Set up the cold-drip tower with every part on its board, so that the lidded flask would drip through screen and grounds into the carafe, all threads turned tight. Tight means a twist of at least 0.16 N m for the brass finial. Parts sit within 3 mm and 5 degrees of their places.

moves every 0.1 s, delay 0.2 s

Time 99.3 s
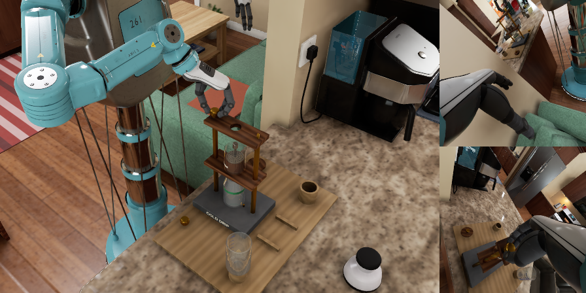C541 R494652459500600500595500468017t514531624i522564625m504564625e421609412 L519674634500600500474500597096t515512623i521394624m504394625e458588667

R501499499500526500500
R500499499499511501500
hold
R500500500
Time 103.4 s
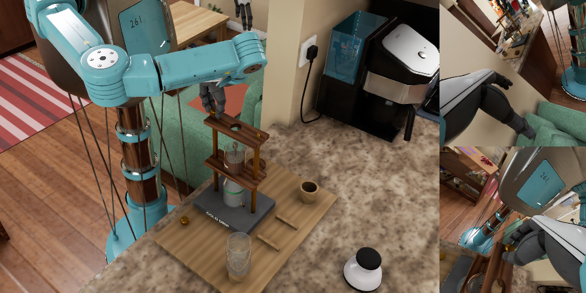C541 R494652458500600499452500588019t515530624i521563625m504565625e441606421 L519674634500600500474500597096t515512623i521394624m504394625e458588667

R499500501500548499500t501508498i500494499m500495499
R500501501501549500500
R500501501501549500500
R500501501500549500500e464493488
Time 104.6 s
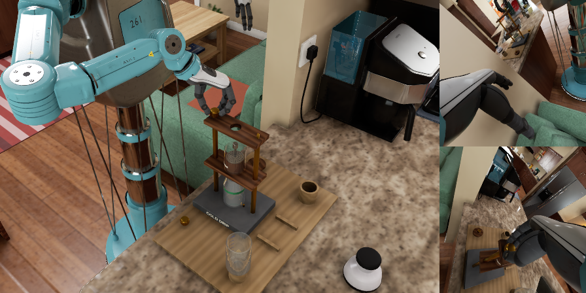C541 R494653459500600500600500500017t515532624i521562625m504564625e414607410 L519674634500600500474500597096t515512623i521394624m504394625e458588667

R501500500500545500500e541508516
R501500499499540501500
R500500499499526501500
Rt502510498i499494498m500494498
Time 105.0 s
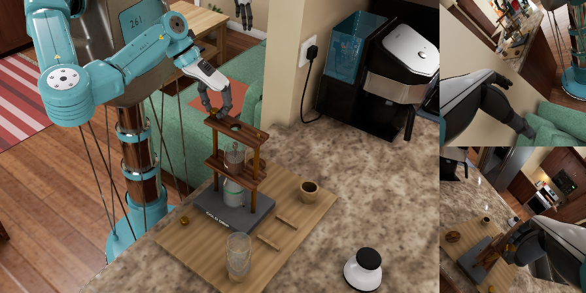C541 R494652459501600501580500440017t515531624i521562625m504564625e429611416 L519674634500600500474500597096t515512623i521394624m504394625e458588667

hold
hold
hold
R499500500500497500500t500508498m500496499
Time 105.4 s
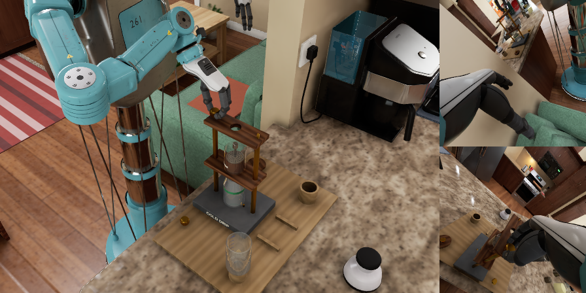C541 R494652459500600500574500433016t516532624i521562625m504563625e432612417 L519674634500600500474500597096t515512623i521394624m504394625e458588667

R499500500500491500500t500503499i500498499m500498499
R499500500500481500500t500499500i500501500m500501500
R499500500500471501500i500501500
R499500500500461501500t499498500i500501500m500502500
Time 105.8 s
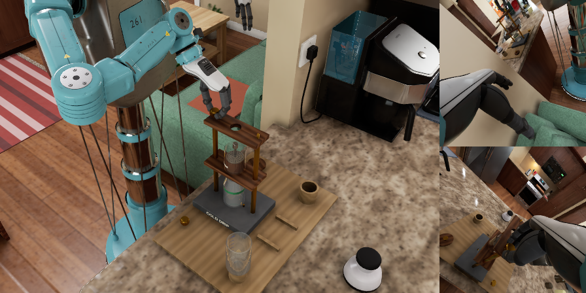C541 R494652459500600500583500444018t517531624i521563625m504564625e428611415 L519674634500600500474500597096t515512623i521394624m504394625e458588667

R498501500500454500500t499498500i500502500m500503500
R498501500501451500500t499496500i500504500m500505500e465486488
R498500499501450500500t500496500m500504500
R500499499501451499500t500497500
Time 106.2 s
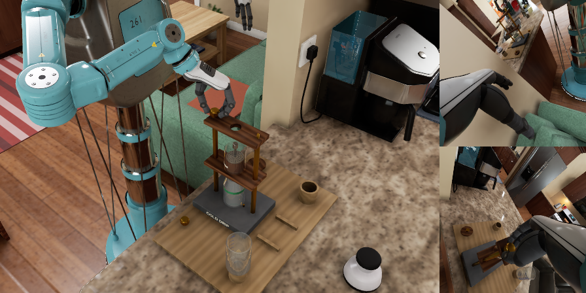C541 R493653459499600499600501503024t516528624i521567625m504567625e415607410 L519674634500600500474500597096t515512623i521394624m504394625e458588667

R501500499501453499500t500498500
R501500499501454500500t499499500
R500500499500453500500t499499500
R500499499500451500500
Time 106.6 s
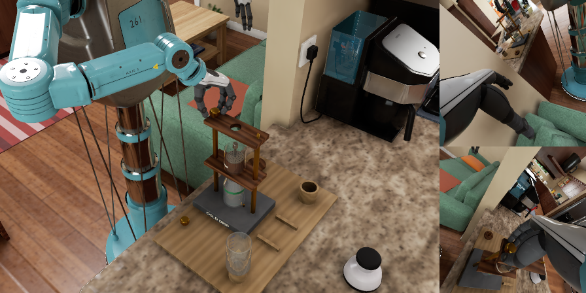C541 R493653459499600500575501566029t516525624i521569625m504569625e413604409 L519674634500600500474500597096t515512623i521394624m504394625e458588667

R500500500500450500500
R501500500501450500500
R501500499500451500500e540500516
R501499499500451500500
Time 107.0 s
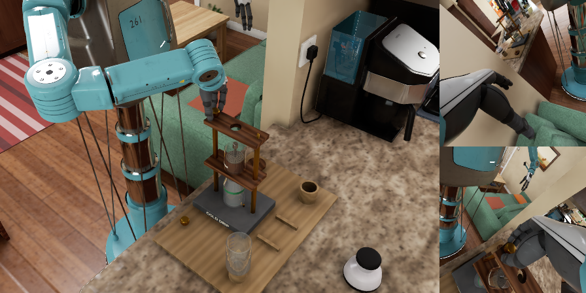C541 R493653458500600500513500599029t516525624i521569625m504569625e426607414 L519674634500600500474500597096t515512623i521394624m504394625e458588667

R501499499499451500500
R501500500499455500500
R501499500499461500500e529491519
R500500499499475500500
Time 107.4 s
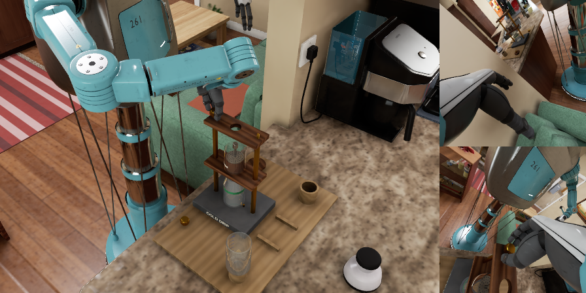C541 R494652458500600500447500585029t516525624i521569625m504569625e443606422 L519674634500600500474500597096t515512623i521394624m504394625e458588667

R500500499500490500500
R499501499500498500500
R500500500
hold
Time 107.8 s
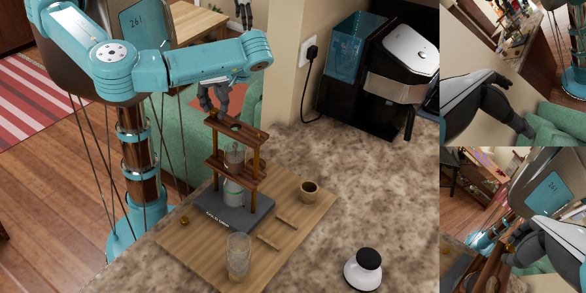C541 R494652458500600501429499570029t516525624i521569625m504569625e447604425 L519674634500600500474500597096t515512623i521394624m504394625e458588667

hold
hold
hold
R500500500500502500500t500501500i500499500m500498500
R500500500500503500500t500507500i500493500m500493500
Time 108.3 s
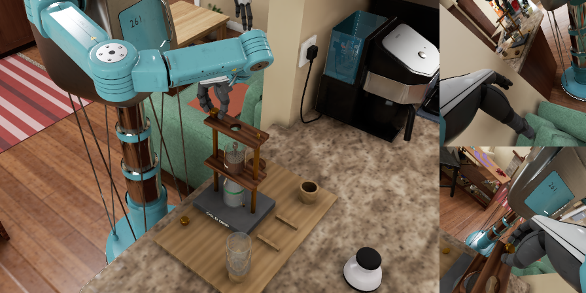C541 R494652458500600500429500570029t516525624i521569625m504569625e447604425 L519674634500600500474500597096t515512623i521394624m504394625e458588667

R500501500500505500500t500512500i500489500m500488500
R500501500500508500500t500504500i500496500m500497500
R500500500500516500500t500502499i500499499m500500499
R500501500500525500500t500507497i499498498m501500498e482501487
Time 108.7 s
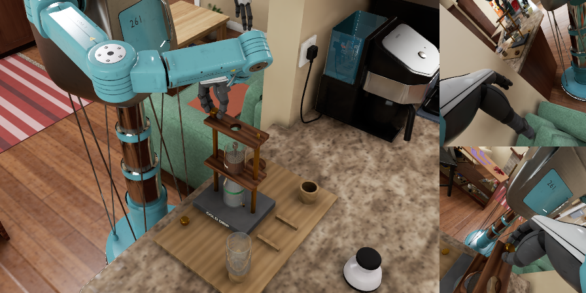C541 R494652458500600500433500574018t516530625i521563626m504563626e446605424 L519674634500600500474500597096t515512623i521394624m504394625e458588667

R499501500500536500500t501508497i499496498m501498498
R499500500500544500500t501503499i500499499m500499499
R499500501500548500500t501503499i500497499m500498499e460499479
R499501501500549499500t501505499
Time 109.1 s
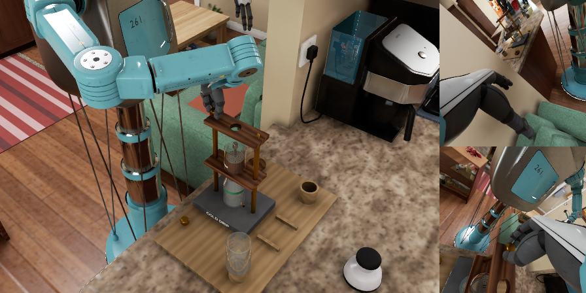C541 R494653458500600500470500595018t515531624i521564625m504565625e435606417 L519674634500600500474500597096t515512623i521394624m504394625e458588667

R499501501500549499500t501506498i499496499
R500501501500549500500t501508498i499495499m500497499
R500501501501548500500
R500500501501547500500t501508498i500494499
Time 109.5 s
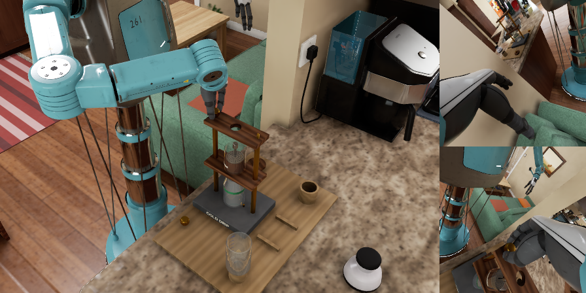C541 R493653459500600499539501592018t515531623i521564624m504565625e419604411 L519674634500600500474500597096t515512623i521394624m504394625e458588667

R500500501501546500500
R501500501500545500500t502508498
R501500501500546500500e502508501
R501500500500548500500
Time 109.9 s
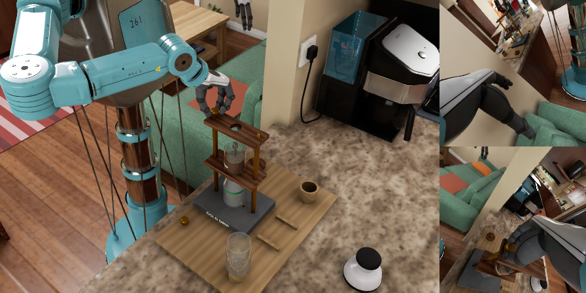C541 R493653459500600500588501547017t515532623i521563625m504564625e412603409 L519674634500600500474500597096t515512623i521394624m504394625e458588667

R501500500500549500500
R501500500500549500500
R501499500500546500500e539508514
R501499500499541500500
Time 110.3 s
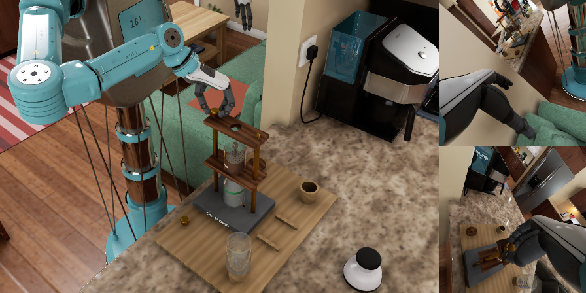C541 R494653459500600500598501480017t515532623i522563625m504564625e420608412 L519674634500600500474500597096t515512623i521394624m504394625e458588667

R501499500499527500500
R500499500499512500500t501505499i499496499m500498500e513499505
Ri499497499
hold
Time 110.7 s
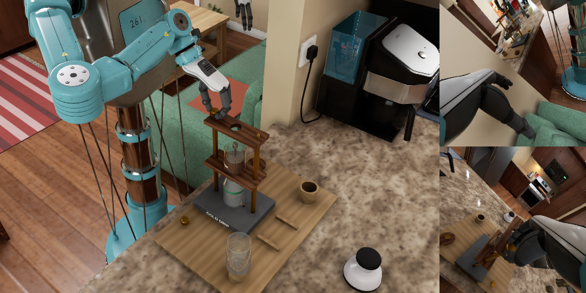C541 R494653460500600500577500437017t515532624i522563625m504564625e431610416 L519674634500600500474500597096t515512623i521394624m504394625e458588667

hold
R500500500500496500500t501503499i500497499m500499499
R500500500500491500500t500501500i500499500m500499500
R499500499500481501500t500499500i500501500m500501500
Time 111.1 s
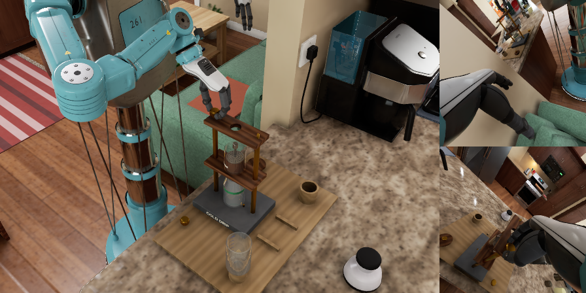C541 R494653459500600500577500436018t516531624i521564625m503564625e431609416 L519674634500600500474500597096t515512623i521394624m504394625e458588667

R499500500500470501500t500499500i500502500m500502500
R499500500501459500500t499498500i500503500m500503500
R498501500501452500500t499497500i500503500m500503500
R498501499501450500500i500503500m500503500e469486491
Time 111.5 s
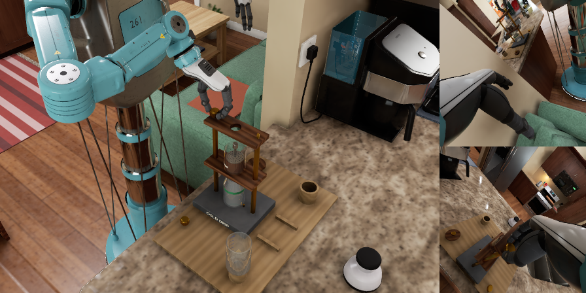C541 R494653460499600499594500466021t516530624i521565625m503565625e420607412 L519674634500600500474500597096t515512623i521394624m504394625e458588667

R499500499501451500500t500497500
R500499499501454499500
R501500499501455499500t500498500e501494499
R501500498500455500500
